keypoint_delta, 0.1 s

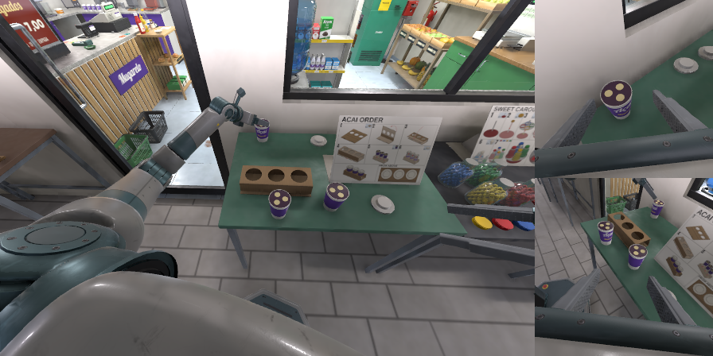R 426 387 182, -59 62 51, 66 0 75, 90. L -51 502 785, 45 60 66, 83 -1 -56, 108. Base. Head 21 50. Camera 672, 0 77 64, 100 0 0

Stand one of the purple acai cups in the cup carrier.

R500500500500500500500500500 L527514532482507527462505493 B500500500
